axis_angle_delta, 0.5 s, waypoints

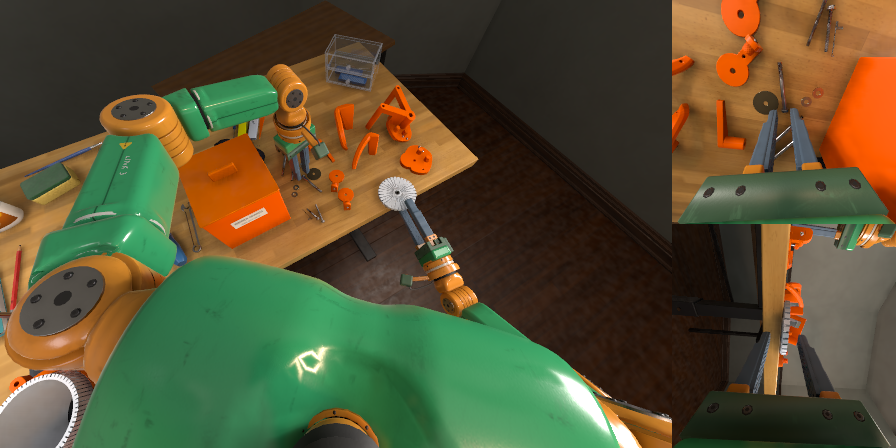R 400 -84 4, 81 59 1, 0 -1 100, 40. L 427 192 19, 1 4 -100, -88 47 1, 18. Camera 110 15 502, 38 10 -92, 26 -97 0

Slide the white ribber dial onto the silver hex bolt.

right position: 0.7 0.6 0.0; rotation: -0.74 0.66 -0.10 0.3
left position: 0.0 0.0 -0.6; rotation: 0.04 -0.99 -0.12 0.1
